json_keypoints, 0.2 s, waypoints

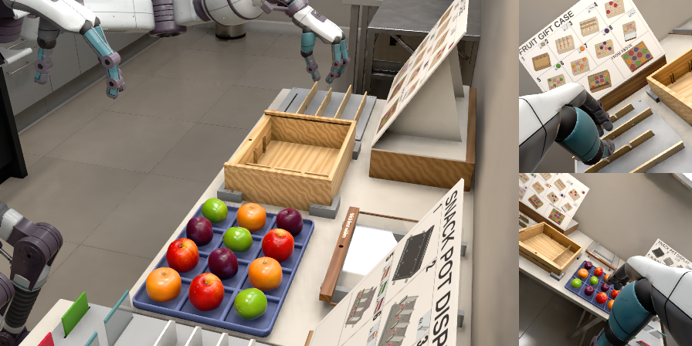R 576 -172 1101, 0 0 -100, 100 0 0, 119, tips 21 -14 152, 30 130 154, 6 130 155. L 865 433 919, 6 -1 -100, -100 4 -6, 15, tips 22 -40 153, 33 -76 154, 9 -76 154. Base. Camera 1154 -966 1459, -27 82 -50, 95 31 -1
{"right": {"points": [575.6, -172.3, 1221.2, 506.2, -172.2, 1101.1, 645.2, -172.2, 1101.2], "thumb": [21.3, -13.6, 151.9], "index": [30.0, 129.6, 153.6], "middle": [5.7, 130.3, 154.5]}, "left": {"points": [858.6, 434.4, 1039.3, 847.9, 434.0, 918.5, 883.1, 432.6, 920.5], "thumb": [21.9, -40.4, 153.0], "index": [33.0, -76.2, 154.0], "middle": [9.0, -76.0, 154.0]}, "base": [0.0, 0.0, 0.000]}

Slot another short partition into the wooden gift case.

{"right": {"points": [576.1, -171.8, 1221.0, 506.5, -171.8, 1101.0, 645.5, -171.8, 1101.0]}, "left": {"points": [859.2, 441.9, 1009.3, 848.4, 442.5, 888.4, 884.0, 442.4, 890.5], "thumb": [21.9, -40.5, 153.0], "index": [33.1, -76.1, 154.0], "middle": [9.0, -76.6, 154.1]}, "base": [-0.1, 0.0, 0.000]}
